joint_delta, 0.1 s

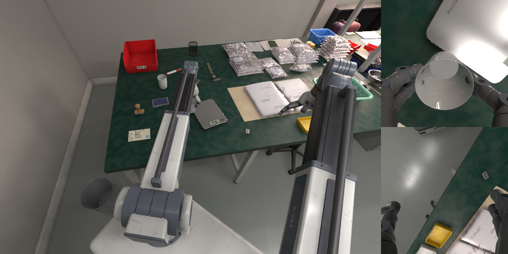R joints -10 103 216 0 -103 -68, 661 -60 279, 0 1 -100, 21 98 1, 126, tips 0 -75 146, 12 74 147, -12 74 147. L joints 28 87 230 0 -87 63, 626 471 103, 0 -1 -100, 1 -100 1, 60, tips 0 39 145, 12 -37 146, -12 -38 146. Torso joints 635. Camera 22 44 838, 49 35 -79, 58 -81 0

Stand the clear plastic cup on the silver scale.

R521499501496503499500 L456500513502501544485t500491499i500508499m500509499
